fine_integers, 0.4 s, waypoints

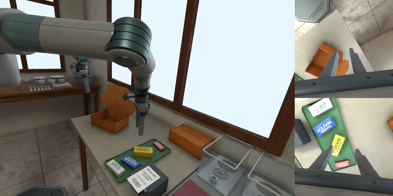R 555 -410 151, 3 2 -100, 53 85 4, 70. L 543 194 233, 9 -13 -99, 51 86 -6, 35. Base. Camera 72 -896 556, 70 64 -31, 69 -72 7
55481,-40958,15116,8631,30005,486,7036,54280,19356,23316,7964,29082,-1470,3532,0,0,0

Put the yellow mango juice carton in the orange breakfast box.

56023,-44581,12816,12506,28823,-64,7036,55011,19776,24390,13294,27171,-1419,3532,-1,-13,2
